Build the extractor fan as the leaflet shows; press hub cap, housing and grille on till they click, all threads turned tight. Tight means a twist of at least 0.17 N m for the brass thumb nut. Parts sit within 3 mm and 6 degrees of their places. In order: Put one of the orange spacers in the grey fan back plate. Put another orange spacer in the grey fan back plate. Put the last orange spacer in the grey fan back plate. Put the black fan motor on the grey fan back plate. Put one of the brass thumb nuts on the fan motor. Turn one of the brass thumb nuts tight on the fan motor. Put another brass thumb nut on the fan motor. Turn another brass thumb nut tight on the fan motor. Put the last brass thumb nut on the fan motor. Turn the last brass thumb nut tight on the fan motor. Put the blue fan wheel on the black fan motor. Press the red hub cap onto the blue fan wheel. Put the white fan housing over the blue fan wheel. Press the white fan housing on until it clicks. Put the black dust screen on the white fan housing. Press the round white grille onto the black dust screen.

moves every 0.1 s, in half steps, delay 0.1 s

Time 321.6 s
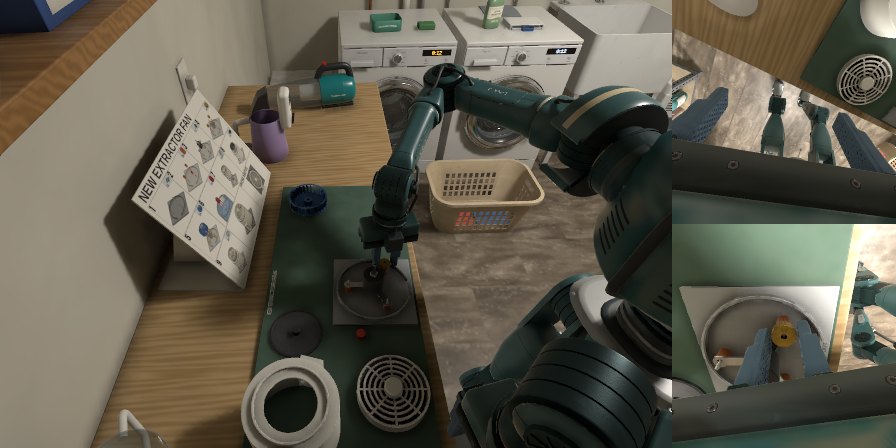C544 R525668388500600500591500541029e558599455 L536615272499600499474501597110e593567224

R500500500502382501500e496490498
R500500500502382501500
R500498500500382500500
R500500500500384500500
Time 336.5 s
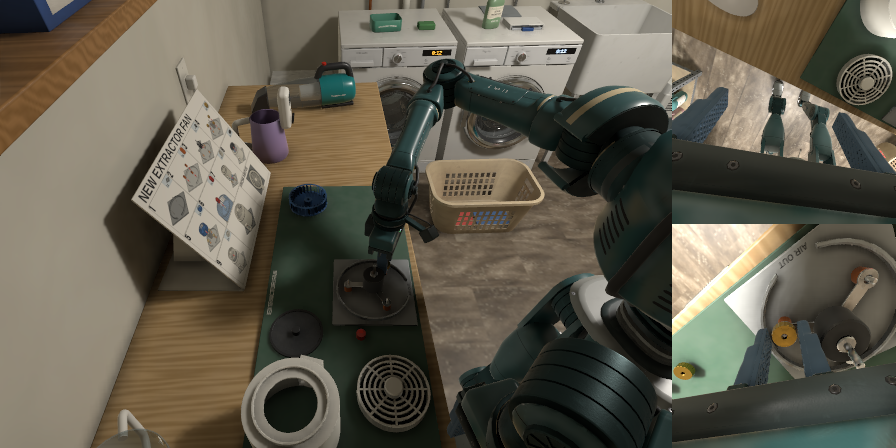C544 R525668388500600500484500401029e557596454 L536615272499600499474501597110e593567224

R500500500499384502500
R500500500502384501500e496492498
R500500500502392501490
R500500500500432500500
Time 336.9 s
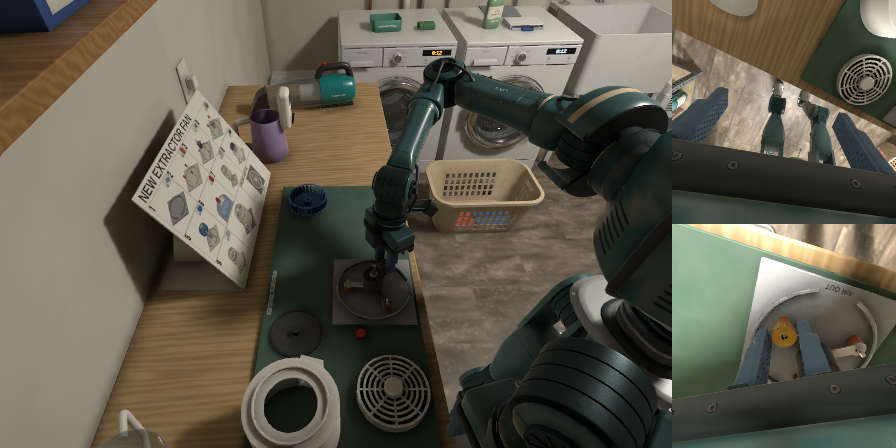C544 R525668388500600500566500425029e557595454 L536615272499600499474501597110e593567224

R500500500500476500500
hold
R500500500500508500493
R500500500500550500504
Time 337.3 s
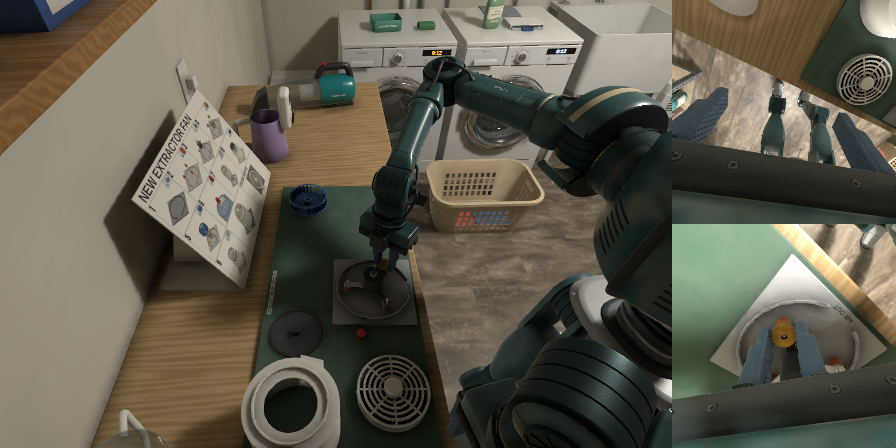C544 R525668388500600500579500439024e557595454 L536615272499600499474501597110e593567224

R500500500500594500500
R500500500500614500500
R500500500500616500500e501498503
R500500500498616499500
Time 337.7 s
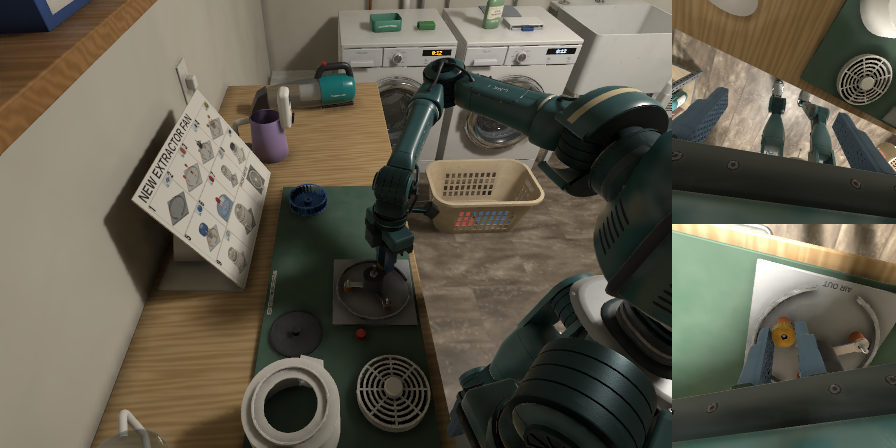C544 R525668388500600500522500402024e557596454 L536615272499600499474501597110e593567224

R500500500498618499500
R500500500498618499500
R500500500498618499500
R500500500500618500500e498496499
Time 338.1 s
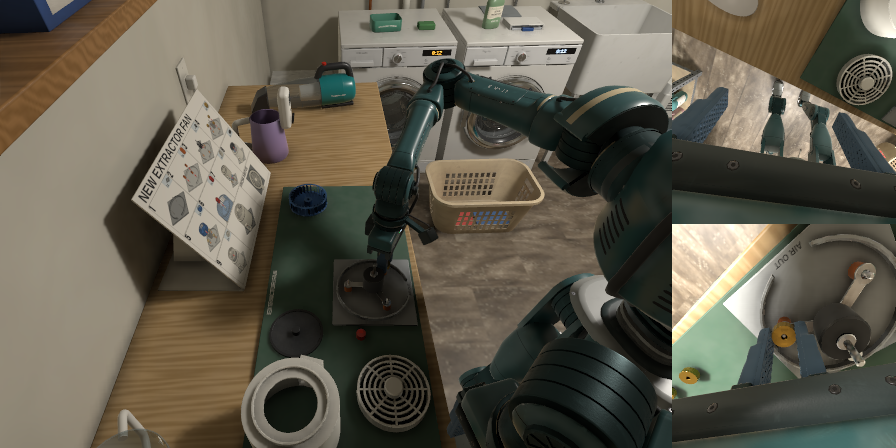C544 R525668388500600500438500422024e557597454 L536615272499600499474500597110e593567224

R499500502500616500500
R499500502498616499500
R499500502498618499500
R500500500501618498500
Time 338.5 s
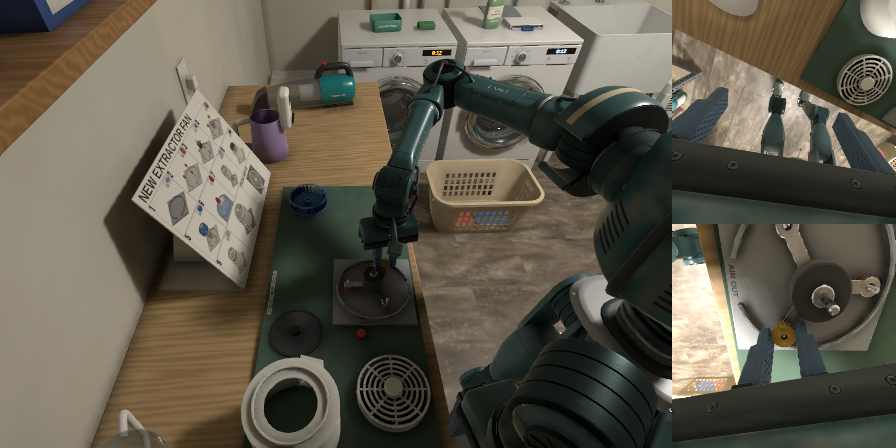C544 R524668388500600500400500499024e558597455 L536615272499600499474500597110e594567224

R500500500501618498500
R500500500500616500500e501498503
R500500500500616500500
R500500500498618499500
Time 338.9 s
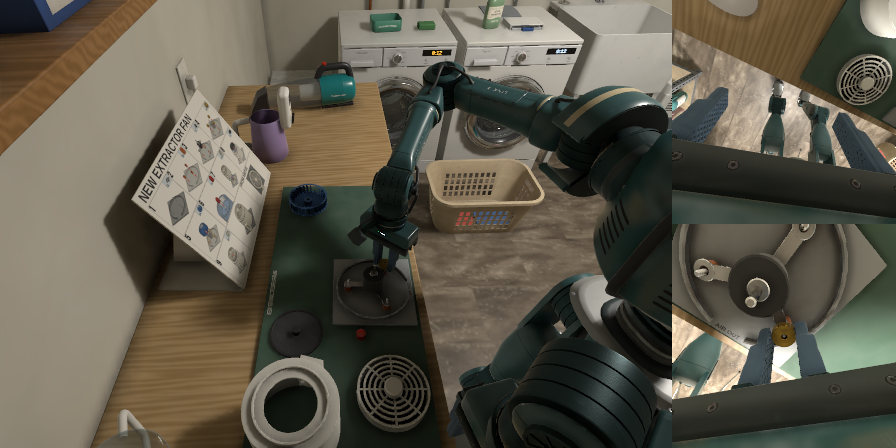C544 R524668388500600500437500577024e557597454 L536615272499600499474500597110e593567224

R500500500498618499500
R500500500498616499500e500496500
R501500498500616500500
R501500498500618500500
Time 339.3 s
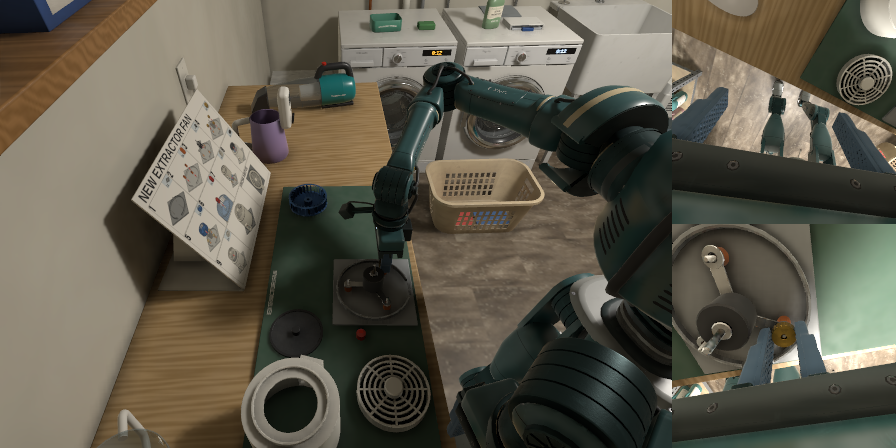C544 R524668389500600500520500598024e557598454 L536615272499600499474501597110e593567224

R500500500498618499500
R500500500498618499500
R500500500498618499500
R500500500498616499500e500496500
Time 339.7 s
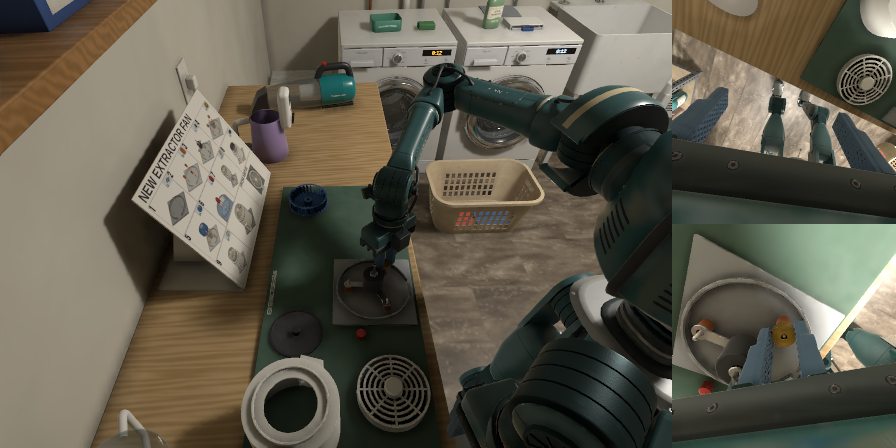C544 R525668388500600500589500545024e558599455 L536615272499600499474501597110e593567224

R500500500498608499500
R500500500501568498500
R500500500501524498500
hold
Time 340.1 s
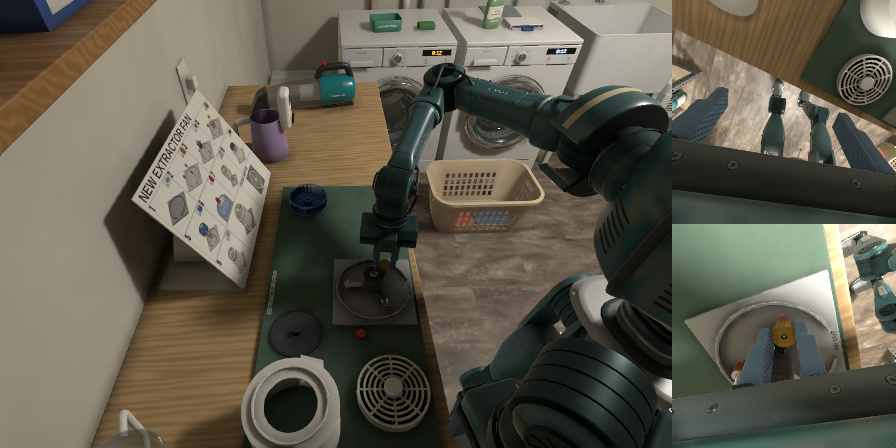C544 R525668388500600500599500484024e558599454 L536615272499600499474501597110e594567224

hold
R500500500500500500510
R500500500500500500504
hold
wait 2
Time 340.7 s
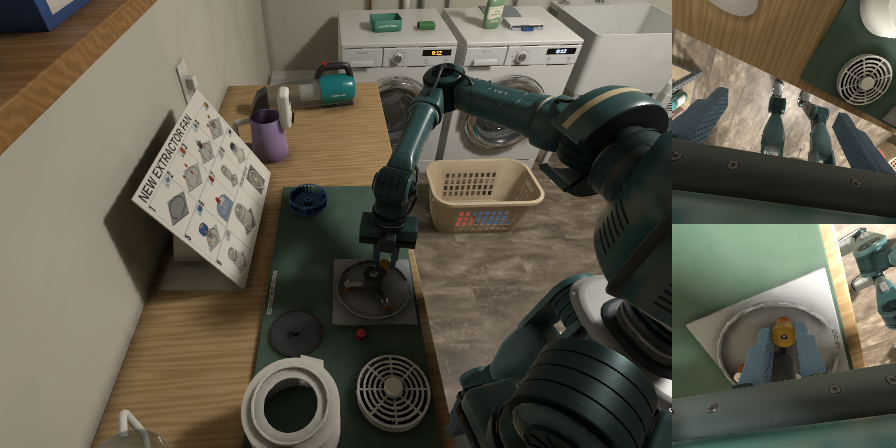C544 R525668388500600500599500483028e558599454 L536615272499600499474501597110e593567224

hold
R500500500500474500500
R500500500500428500500
R500500500500396500500
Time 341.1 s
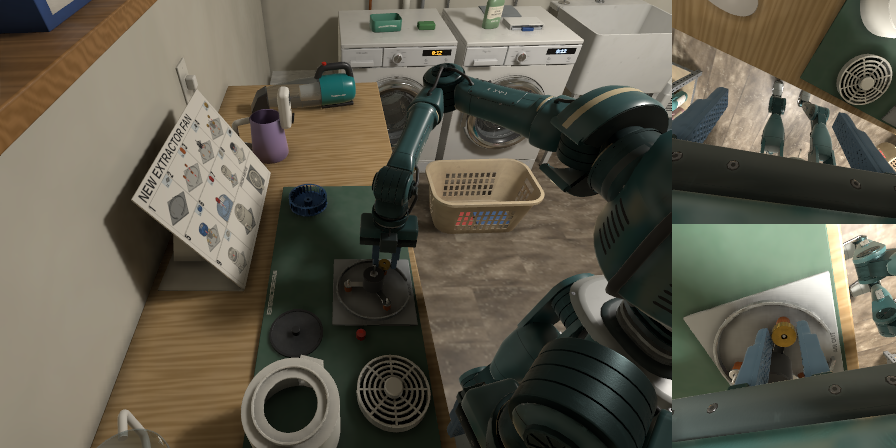C544 R525668388500600500600500509028e558599454 L536615272499600499474501597110e593567224

R500500500500386500500
R500500500500384500500
R500500500500384500500e498494499
R500500500499384502500
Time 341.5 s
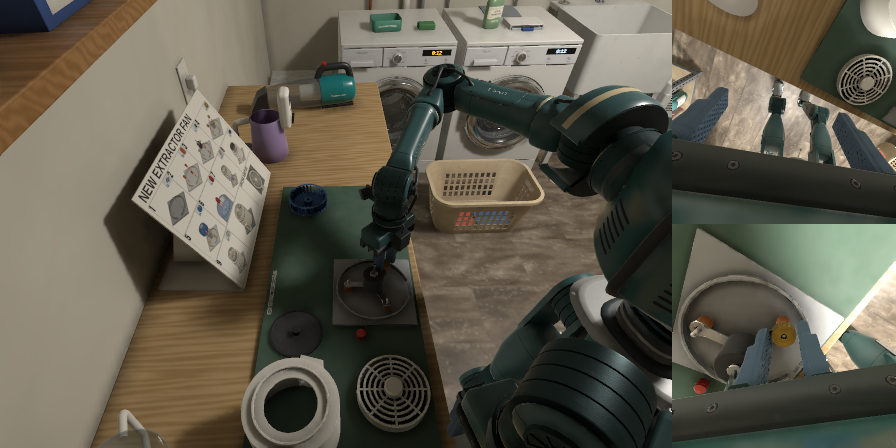C544 R525668388501600500557499582028e558598454 L536615272499600499474501597110e593567224

R500500500499386502500
R500500500502386501500
R500500500502384501500e496492498
R500500500500384500500
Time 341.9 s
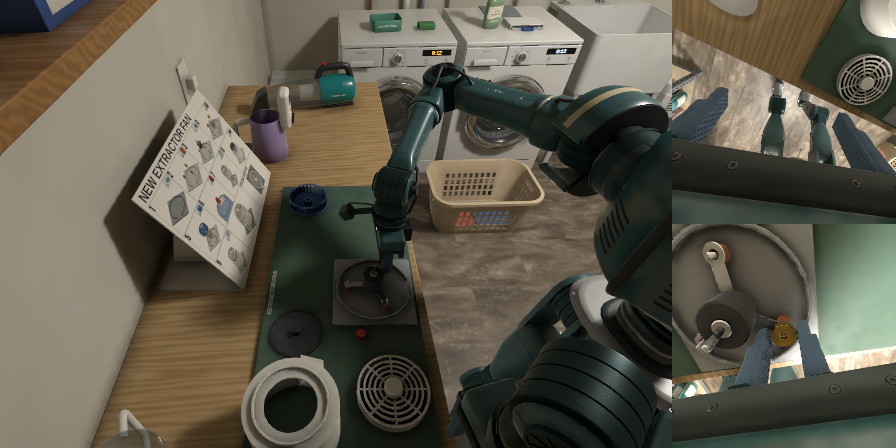C544 R525668388500600501473499596028e557598454 L536615272499600499474501597110e594567224

R500500500500386500500
R500500500500386500500
R500500500499384502500
R500500500499384502500e499494497
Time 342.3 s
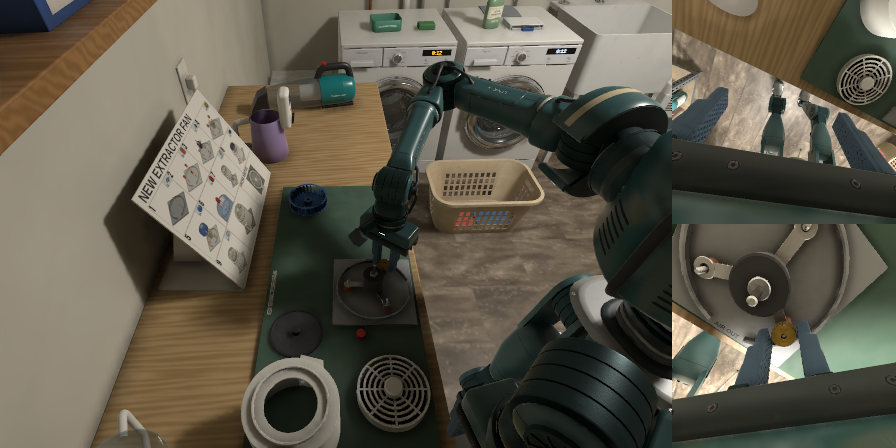C544 R525668388500600500409500541028e557598454 L536615272499600499474501597110e593567224

R500500500500384500500
R500500500500386500500
R500500500500386500500
R500500500500410500485
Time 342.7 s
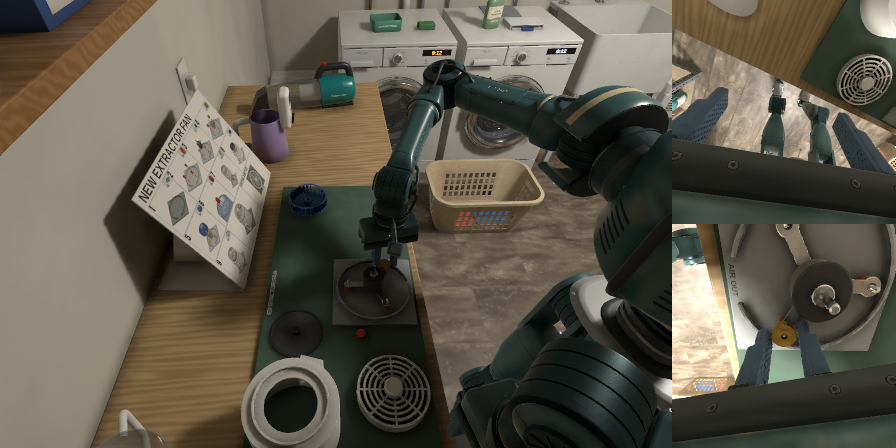C544 R525668388500600500410500456028e557597454 L536615272499600499474501597110e593567224

R500500500500458500500
R500500500500490500500
hold
R500500500500524500500
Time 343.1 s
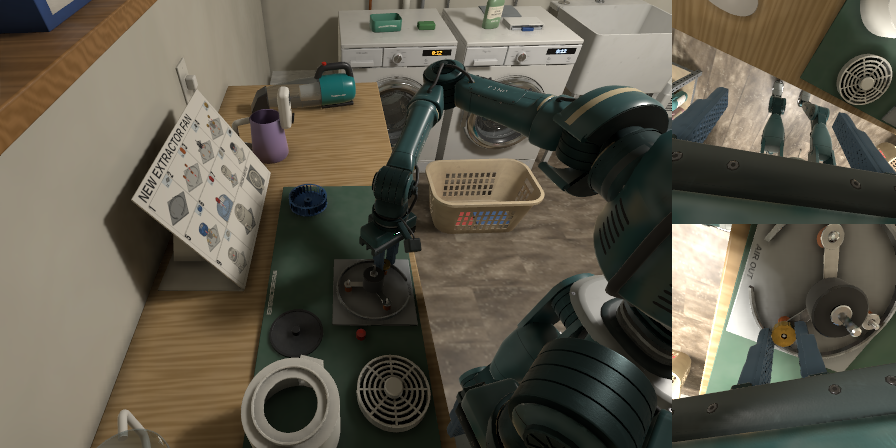C544 R525668388500600500420500440024e557597454 L536615272499600499474501597110e593567224

R500500500500568500500e498494499
R500500500500596500500
R500500500500604500500
R500500500500606500500
